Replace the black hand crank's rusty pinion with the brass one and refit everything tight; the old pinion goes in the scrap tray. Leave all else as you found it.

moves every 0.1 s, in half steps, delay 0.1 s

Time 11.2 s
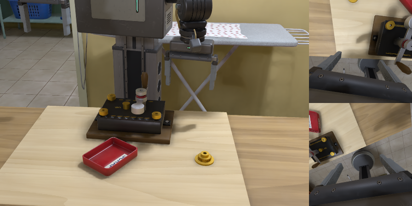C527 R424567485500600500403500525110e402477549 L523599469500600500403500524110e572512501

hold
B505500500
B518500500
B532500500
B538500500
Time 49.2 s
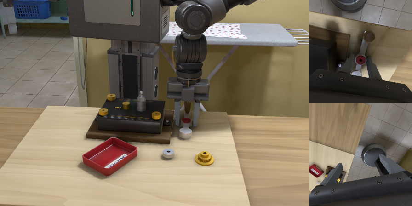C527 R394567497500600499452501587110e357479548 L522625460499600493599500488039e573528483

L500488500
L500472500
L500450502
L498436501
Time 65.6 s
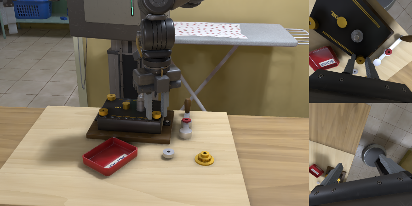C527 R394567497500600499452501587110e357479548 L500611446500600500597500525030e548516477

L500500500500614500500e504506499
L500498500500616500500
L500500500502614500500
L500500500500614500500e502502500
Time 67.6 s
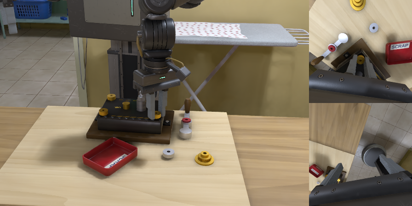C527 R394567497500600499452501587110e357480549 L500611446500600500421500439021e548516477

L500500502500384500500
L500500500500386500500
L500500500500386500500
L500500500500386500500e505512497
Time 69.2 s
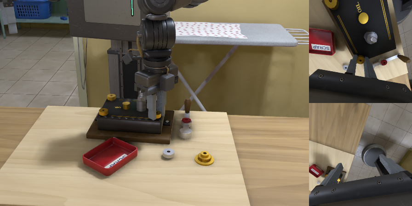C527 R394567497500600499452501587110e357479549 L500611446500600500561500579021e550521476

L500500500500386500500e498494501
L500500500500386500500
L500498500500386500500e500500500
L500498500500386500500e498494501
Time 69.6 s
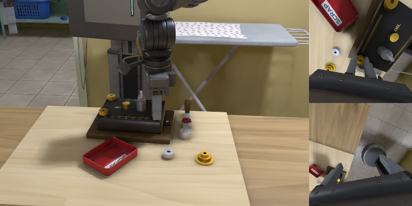C527 R394567497500600499452501587110e357479548 L500611446500600500480500598021e550522476

L500496500500386500500
L500494502500386500500e500494502
L500494502500386500500
L500494502500394500500e500502500
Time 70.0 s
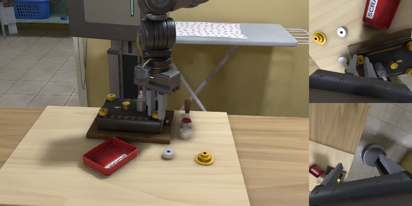C527 R394567497500600499452501587110e357479549 L500611446500600500413500550021e550522476

L500494502500432500500
hold
hold
hold
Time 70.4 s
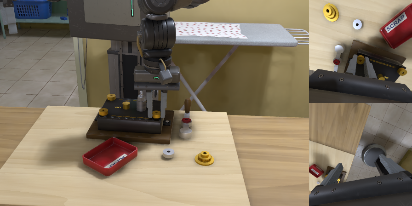C527 R394567497500600499452501587110e357480549 L500611446500600500400500501021e551522476

L500496502
L500500502500500500510
L500500502500500500508
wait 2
L500500500500508500500
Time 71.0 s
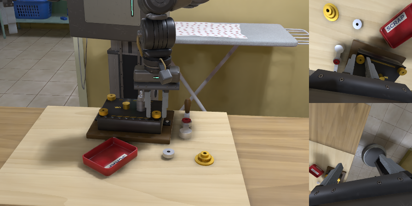C527 R394567497500600499452501587110e357480549 L500611446500600500400500501029e551523476

L502500500500550500500
L502500500500594500500e493484503
L500500500500616500500
L500500500500618500500
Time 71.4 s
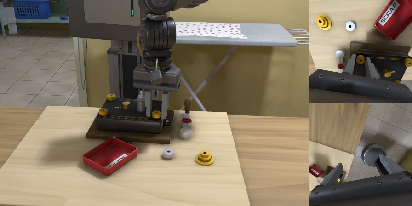C527 R394567497500600499452501587110e357479549 L500611446500600500407500537029e550521476

L500500500500620500500e490478506
L500500500500620500500
L500498502500622500500
L500498500500620500500e498500500
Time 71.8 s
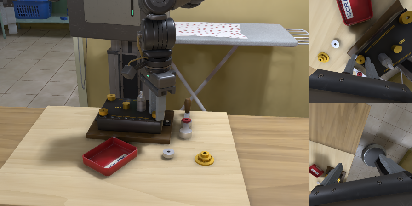C527 R394567497500600499452501587110e357480549 L500611446500600500469500595029e548517477

L500500500500618500500
L500502500500620500500e502506499
L500500500500620500500
L500500500500620500500e502500500
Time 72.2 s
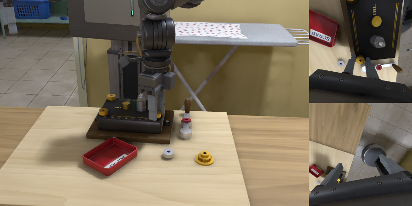C527 R394567497500600499452501587110e357480549 L500611446500600500555500584029e548517477

L500498500500620500500
L500500500500618500500e502500500
L500500500500620502500e506506499
L500500500500620502500
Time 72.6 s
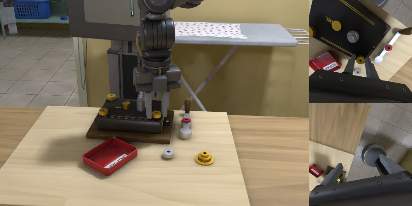C527 R394567497500600499452501587110e357480549 L500611446500600500600500510029e548516477

L500500500500620500500e502500500
L500498500500612500471
L500500500500572500500
hold
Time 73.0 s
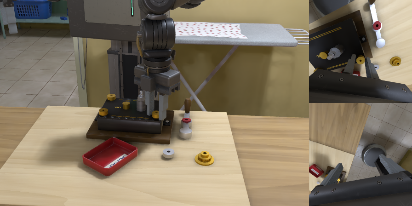C527 R394567497500600499452501587110e357480549 L500611446500600500572500431029e548517477

L500500500500504500500
L500500500500492500500
L500500500500450500500
L500500500500406500500
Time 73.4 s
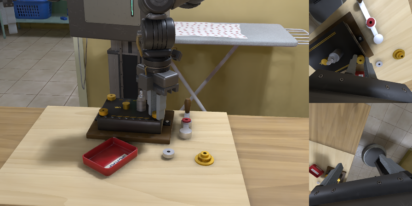C527 R394567497500600499452501587110e357480549 L500611446500600500565500424021e548516477

L500500502500384500500
L500500502500380500500
L500500502500380500500
L500500502500382500500e500504498
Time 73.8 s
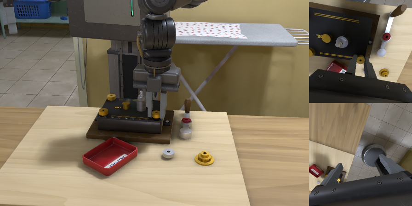C527 R394567497500600499452501587110e357480549 L500611446500600500600500492021e550521476

L500500502500380500500e496494501
L500500502500380498500
L500500502500378500500e498502500
L500500502500380500500e498498500
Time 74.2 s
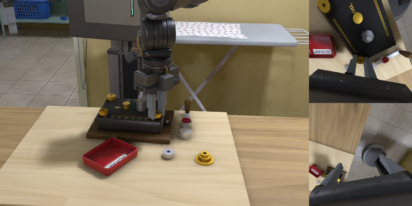C527 R394567497500600499452501587110e357480549 L500611446500600500569500572021e550522476

L500500502500382500500e499504498
L500500500500380500500e498498500
L500498500502380500500
L500498500500380500500e498496501
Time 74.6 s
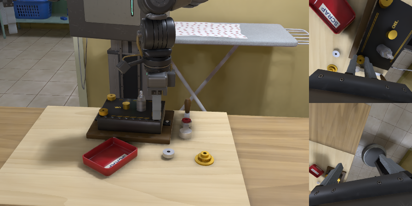C527 R394567497500600499452501587110e357479549 L500611446500600500487500599021e550521476

L500498500500380500500e500494502
L500494500500380500500
L500496500500380500500e505512497
L500500500500388500500
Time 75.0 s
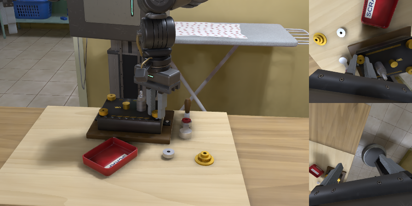C527 R394567497500600499452501587110e357479549 L500610446500600500415500552021e550522476

L500498500500430500500
L500500500500474500500
hold
hold
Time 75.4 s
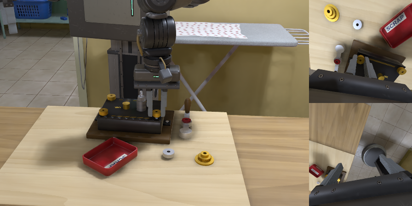C527 R394567497500600499452501587110e357479549 L500610446500600500400500501021e551524475

L500486500e496474507
L502472500e495460511
L504456499e499464512
L507454496500504500500e503468513
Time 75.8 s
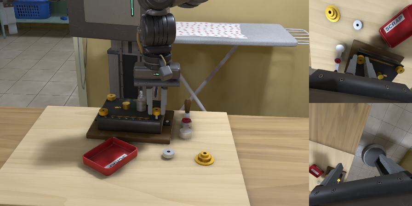C527 R394567497500600499452501587110e357479549 L500607446500600500400500501021e550520476

L519472488500522500500
L529496480500546500500
L534512477500574500500
L532518479500598500500
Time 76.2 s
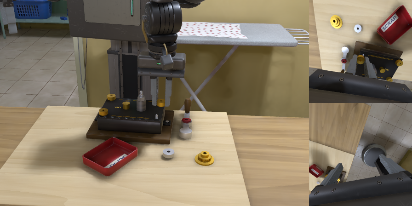C527 R394567497500600499452501587110e357479549 L504601444500600500402500519021e552515478

L529522480500608500500
L527522482500612500500
L527526482498614500500
L525528481498616500500e507516496
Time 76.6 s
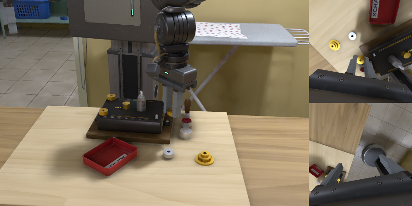C527 R394567497500600499452501587110e357479549 L511606439500600501442499582021e554516479

L524530483500616500500e508522494
L524532485500614500500e510528494
L520534486498614500500e510530494
L517536490498612500500e508530494
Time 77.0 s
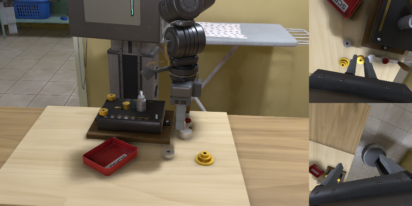C527 R394567497500600499452501587110e357480549 L515612436500600500514500599021e555521478

L514538491500598500500e506530493
L510540492500578500500e504532493
L505534495500550500500
L502528499500522500500
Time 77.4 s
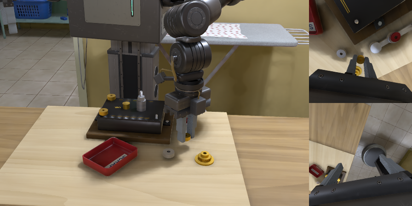C527 R394567497500600499452501587110e357480549 L519621433500600500582500557021e557527476

L500518500
L500508502
L500502502
L500500500500500500512
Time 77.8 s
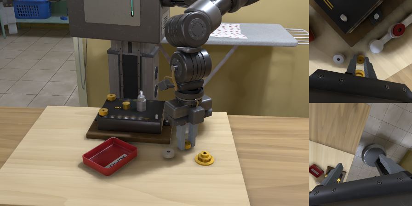C527 R394567497500600499452501587110e357480549 L519625433500600500587500549021e556530475

L500500500
hold
hold
hold
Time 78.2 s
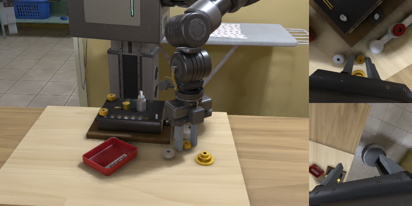C527 R394567497500600499452501587110e357480549 L519625433500600500587500549033e556530475

hold
L500488500
L500472500
L500448500
L498432501500502500500
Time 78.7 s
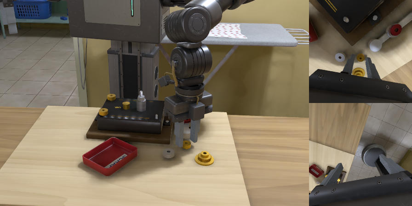C527 R394567497500600499452501587110e357480549 L520621433500600500587500549033e557529476

L484432507500508500500
L473446510500516500500
L460460513500540500500
L451468515500568500500
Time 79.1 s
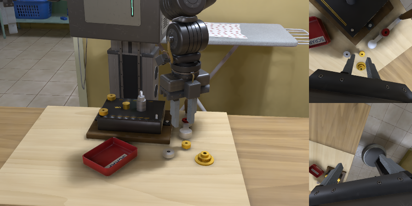C527 R394567497500600499452501587110e357480549 L516608435500600500591500540033e556521478

L447476516500590500500e461466501
L444482518500604500500e456464502
L444486520500608500500e459474501
L444490520500610500500e464490496
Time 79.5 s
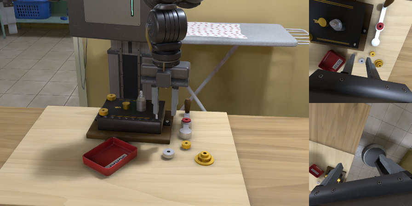C527 R394567497500600499452501587110e357479549 L504603438500600500596500473033e548514478

L444492518500608500500
L444494518502608500500
L443494517502608500500e460496497
L442496519500608500500
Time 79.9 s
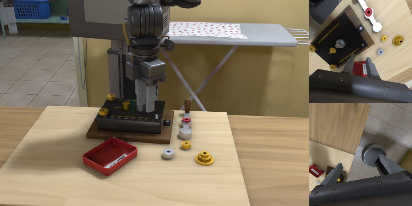C527 R394567497500600499451501587110e357479548 L492602442500600500546500411033e539510478

L444498520500608500500
L444500518500608502500
L444502518500608502500e456494502
L442504519500608500500e452500501
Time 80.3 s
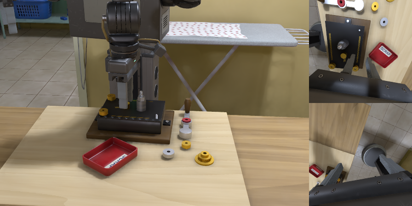C527 R394567497500600499452501587110e357479549 L479602446500600500468500405033e530509478

L442508519500604500500
L446512518500594500500
L462514514500568500500
L475516509500542500500
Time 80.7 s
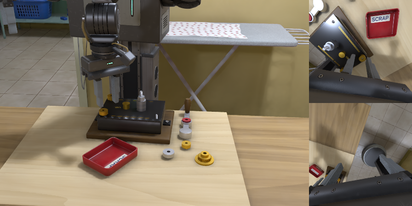C527 R394567497500600499452501587110e357480549 L467604450500600500413500451033e519508479

L489510504502520500500
hold
hold
hold
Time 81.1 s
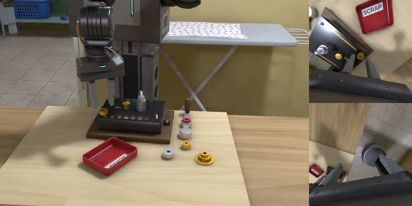C527 R394567497500600499452501587110e357480549 L465605450500600501407500463033e515509479

L500506502500506500500
L500514500500516500500
L500520500500526500500
L500522498500532500500
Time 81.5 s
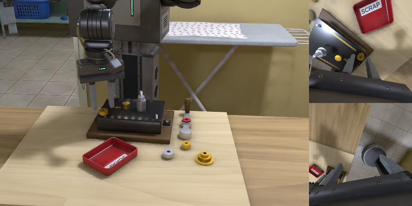C527 R394567497500600499452501587110e357480549 L465607451500600501405500470033e515509478

L502520500500528500500
L500516500500520502467
L502508500498510501500
L502502500
